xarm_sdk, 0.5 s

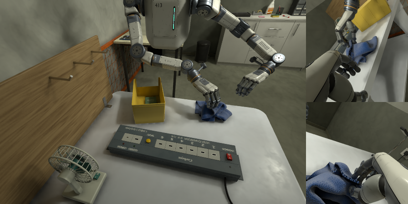R 344 289 789, 22 32 -92, 58 72 38, 14, tips 15 33 124, 21 61 125, 4 62 125, -12 56 121, -28 58 110. L 194 452 781, 26 -23 -94, -59 73 -34, 42, tips 15 -18 125, 21 -75 125, 4 -76 126, -13 -75 122, -28 -78 110. Camera 959 167 1259, -75 -22 -62, -25 97 -3
right.set_servo_cartesian([343.8, 289.5, 789.2, 157.5, -1.6, 141.5])
right.set_gripper_position(122)
right.move_thumb(15.1, 32.5, 124.2)
right.move_index(20.8, 61.2, 125.1)
right.move_middle(3.5, 61.5, 125.1)
right.move_ring(-12.5, 56.3, 121.2)
right.move_little(-28.0, 58.4, 109.5)
left.set_servo_cartesian([194.4, 451.6, 780.7, -160.2, 3.0, -139.9])
left.set_gripper_position(376)
left.move_thumb(14.7, -18.3, 124.8)
left.move_index(21.1, -75.4, 125.0)
left.move_middle(4.4, -76.0, 125.6)
left.move_ring(-12.7, -75.4, 122.1)
left.move_little(-27.5, -77.5, 109.6)

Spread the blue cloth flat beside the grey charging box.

right.set_servo_cartesian([342.3, 290.7, 792.2, 165.6, -4.2, 142.2])
right.set_gripper_position(107)
right.move_thumb(15.3, 33.5, 123.5)
right.move_index(20.7, 59.8, 124.4)
right.move_middle(3.6, 60.9, 124.8)
right.move_ring(-12.5, 56.6, 121.2)
right.move_little(-28.0, 58.3, 109.5)
left.move_thumb(14.0, -17.3, 123.9)
left.move_middle(4.4, -75.9, 125.6)
left.move_little(-27.2, -77.1, 109.7)
